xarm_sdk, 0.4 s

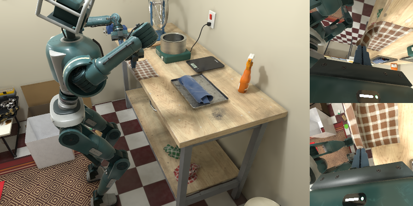R 337 83 985, 1 30 -95, 100 -1 1, 2. L 327 306 996, 0 -61 -79, 100 0 0, 2. Base. Camera 44 -1119 1647, 26 75 -61, 94 -34 -1
right.set_servo_cartesian([336.8, 82.9, 985.4, 179.7, -17.7, 89.3])
right.set_gripper_position(15)
left.set_servo_cartesian([327.0, 306.3, 996.2, -179.9, 37.9, 89.9])
left.set_gripper_position(15)
base.move(0.0, 0.0, 0.0)

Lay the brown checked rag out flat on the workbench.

right.set_servo_cartesian([342.6, 82.2, 986.0, 180.0, -17.8, 89.1])
right.set_gripper_position(26)
left.set_servo_cartesian([334.3, 306.9, 996.3, -179.0, 37.1, 90.4])
left.set_gripper_position(26)
base.move(0.0, 0.1, 0.0)
